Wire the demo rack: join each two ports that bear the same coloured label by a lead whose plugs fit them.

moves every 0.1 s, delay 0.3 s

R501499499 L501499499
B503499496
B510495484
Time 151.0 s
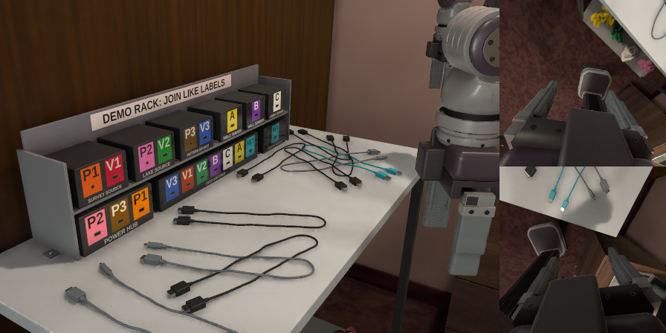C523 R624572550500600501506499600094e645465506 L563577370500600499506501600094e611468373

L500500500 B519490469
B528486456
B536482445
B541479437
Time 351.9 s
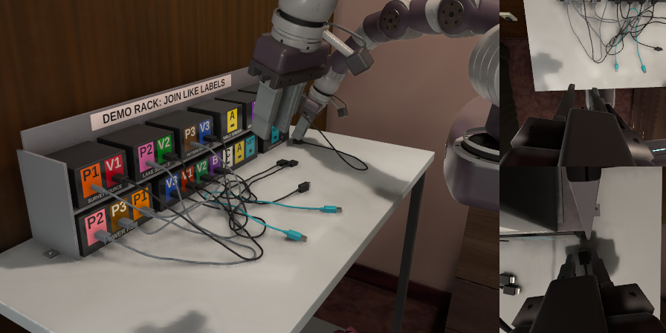C523 R540618599461591517540500592032e593527540 L512554408479595521569500573030e574451393

R501502498
hold
hold
R501502498499500500468
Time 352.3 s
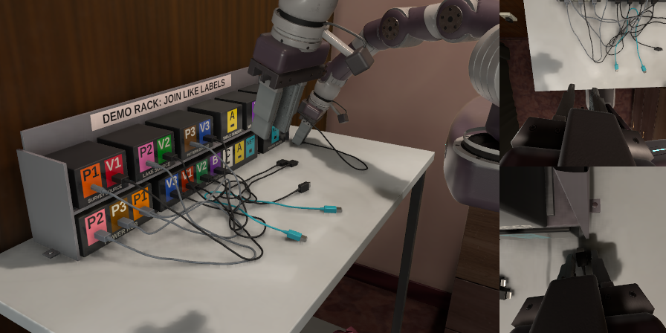C523 R540622599461591517540500592032e594532541 L512554408479595521569500573030e574451393

hold
R500502498
hold
hold
hold
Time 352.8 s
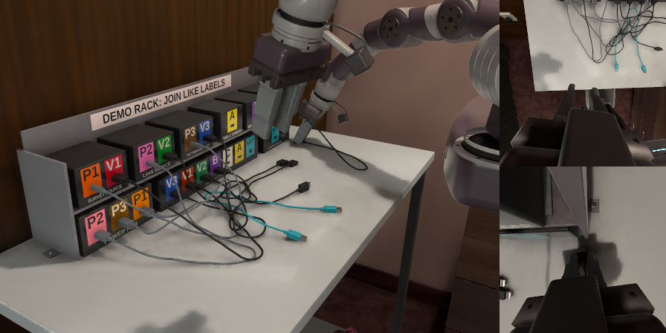C523 R540622600461591517540500592019e594532541 L512554408479595521569500573030e574451393

hold
hold
R503494495
R506484491
R511465487500500499500
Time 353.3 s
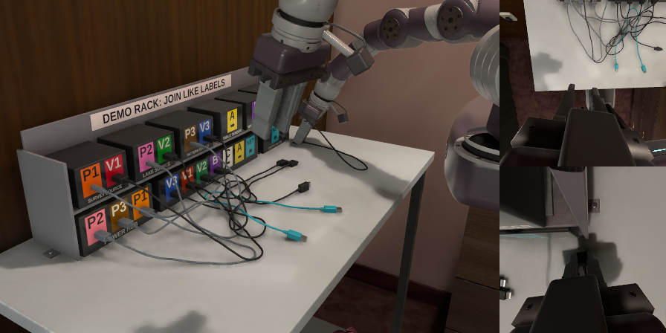C523 R540622600461591517540500592019e594532541 L512554408479595521569500573030e574451393

R517451481499501497500
R518445475497501495500
R515448470496501494500
R507457462496501493500
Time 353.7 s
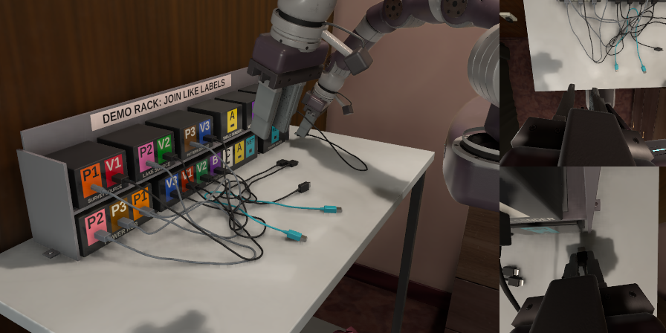C523 R543615597461591517540500592019e594520540 L512554408479596520569500573030e574451393

R497467454496501493500
R486482449497501494500
R477497447497502494500
R471509450497503494500
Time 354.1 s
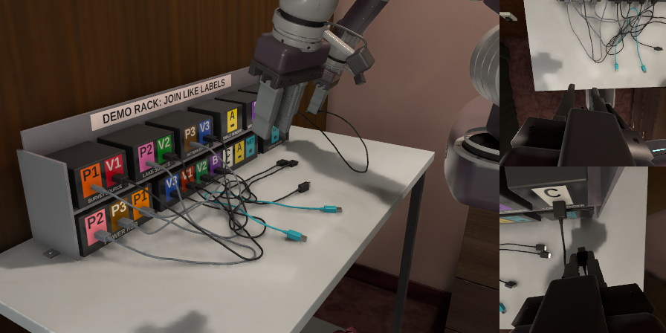C523 R548592581470594514542500591019e596495532 L512554408479596520569500573030e574451393

R467516454497503496500
R465520456499503500500
R464521458501503503500
R464521458503503505500
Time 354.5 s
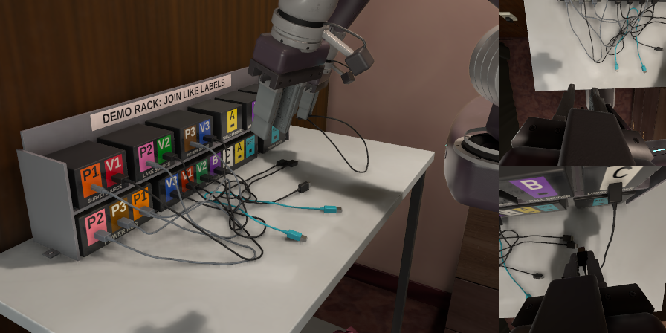C523 R537593559479597511545499589019e588488520 L512554408479595521569500573030e574451393

R463521459503502506500
R462519460503502506500
R461519463503502506500
R461518477503501506500
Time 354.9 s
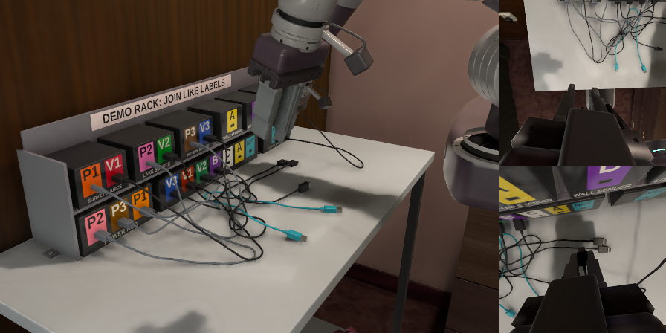C523 R521603541476596515550499587019e576494510 L512554408479595520569500573030e575451393

R464517494503501506500
R473513504503501506500
R484509507502500505500
R492503506501500503500
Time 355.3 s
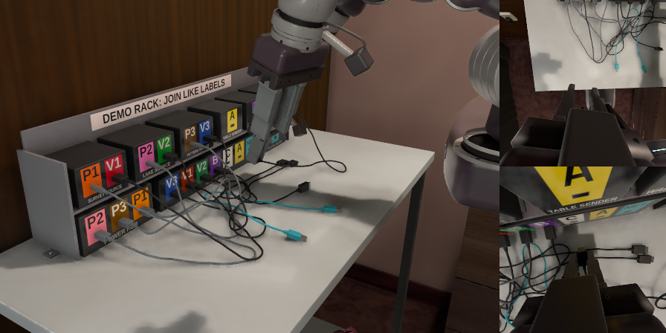C523 R504611528469593519552499586019e567505500 L512554408479595521569500573030e574451393

R497500504
hold
hold
hold
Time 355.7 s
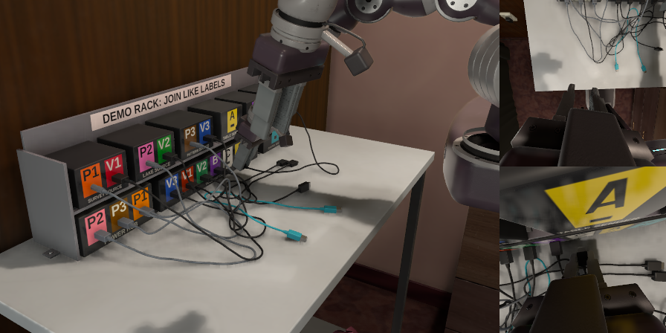C523 R497615530465591522552500585019e564514500 L512554408479595521569500573030e575451393

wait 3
R498498504
R495498508
R495500507
R495501505501500501500
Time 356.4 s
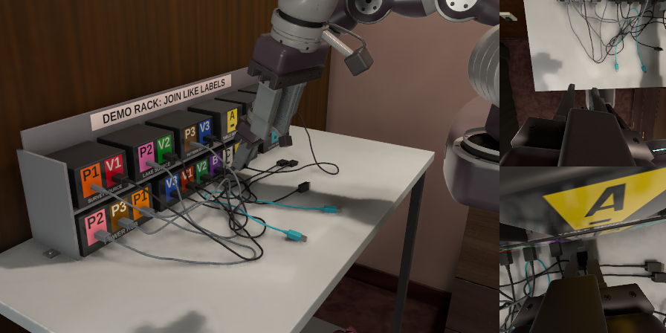C523 R497615530464591522552500585019e564514500 L512554408479595521569500573030e574451393

R496501504
R496500504
R495500504
R493500505
